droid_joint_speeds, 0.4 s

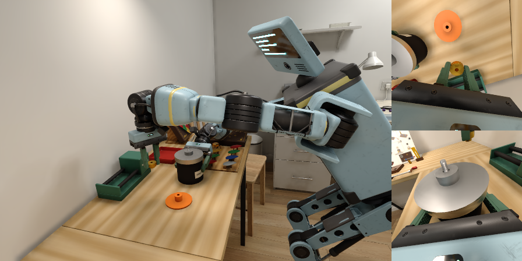R joints 108 -4 -84 63 -66 26 -45, 569 262 51, 9 93 -35, 100 -10 0, 103. L joints -33 141 65 53 110 -92 -26, 648 411 136, 0 -1 -100, 59 81 -1, 30. Torso joints 294. Base. Camera 264 1026 479, 32 -89 -32, -95 -31 -6

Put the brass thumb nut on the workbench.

[0.00, 0.00, 0.00, 0.00, 0.00, 0.00, 0.00, 0.07, -0.31, -0.05, -0.03, 0.06, -0.07, 0.33, -0.60, 1.00, 0.000, 0.000, 0.000, 0.000]
